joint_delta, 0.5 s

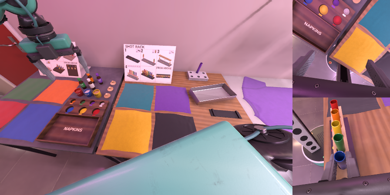R joints 48 137 -116 104 -14 72 -152, 22 -584 936, 34 69 -64, 90 -44 0, 19. L joints 118 37 -93 105 -65 97 -111, 514 138 1192, 0 0 -100, 0 -100 0, 110. Torso joints 632. Base. Camera 124 -28 1418, 60 -22 -77, -35 -94 0

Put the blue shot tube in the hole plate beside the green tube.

R507497494496500500496518 L500499500500500500500500 B500500500
